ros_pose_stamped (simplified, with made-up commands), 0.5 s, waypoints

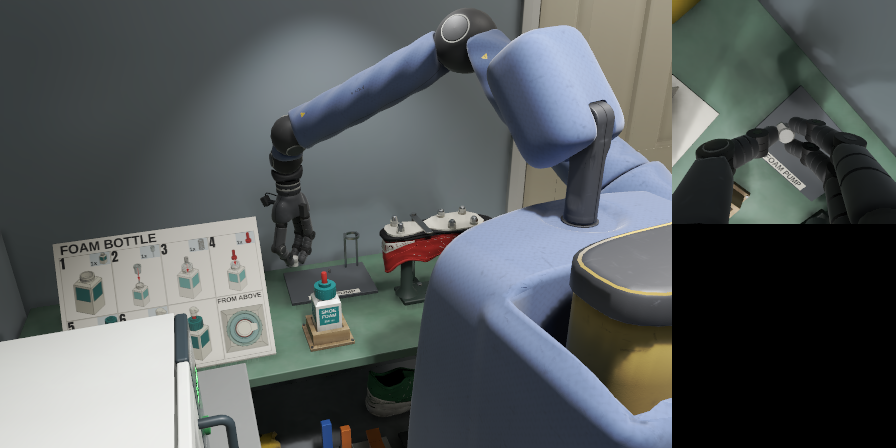R 847 163 87, 0 0 -100, 58 -81 0, 8, tips 0 -17 175, 15 15 178, -15 12 177. Base. Camera -470 489 780, 86 -29 -41, -34 -94 -5
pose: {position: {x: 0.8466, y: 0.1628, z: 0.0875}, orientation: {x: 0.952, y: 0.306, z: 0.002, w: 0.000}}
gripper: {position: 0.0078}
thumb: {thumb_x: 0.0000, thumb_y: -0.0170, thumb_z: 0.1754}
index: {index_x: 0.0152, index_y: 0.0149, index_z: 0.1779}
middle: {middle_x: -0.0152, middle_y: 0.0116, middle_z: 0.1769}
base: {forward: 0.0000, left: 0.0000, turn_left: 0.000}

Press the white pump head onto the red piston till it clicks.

pose: {position: {x: 0.7703, y: 0.1598, z: 0.1356}, orientation: {x: 0.988, y: -0.155, z: 0.000, w: -0.001}}
gripper: {position: 0.0000}
thumb: {thumb_x: 0.0000, thumb_y: 0.0060, thumb_z: 0.1645}
index: {index_x: 0.0152, index_y: -0.0071, index_z: 0.1679}
middle: {middle_x: -0.0152, middle_y: -0.0041, middle_z: 0.1696}
